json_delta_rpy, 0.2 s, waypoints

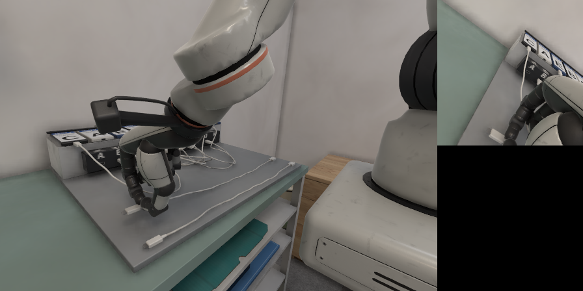R 433 249 40, 11 -2 -99, 99 -9 11, 0, tips 24 57 154, 28 75 156, 9 64 89, -15 61 78, -31 60 72. Base. Camera 123 427 254, 62 -74 -27, -76 -65 5

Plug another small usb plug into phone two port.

{"arm": {"position": {"x": -0.5, "y": -1.7, "z": 6.0}, "rotation": {"roll": -0.3, "pitch": 0.0, "yaw": -3.4}, "thumb": {"thumb_x": 1.3, "thumb_y": 9.1, "thumb_z": -4.7}, "index": {"index_x": 0.5, "index_y": -7.8, "index_z": -4.6}, "middle": {"middle_x": 0.0, "middle_y": -0.7, "middle_z": 0.4}, "ring": {"ring_x": -0.3, "ring_y": 0.2, "ring_z": 0.1}, "little": {"little_x": 0.4, "little_y": 0.0, "little_z": 0.1}}, "base": {"forward": 0.0, "left": -0.3, "turn_left": 0.0}}
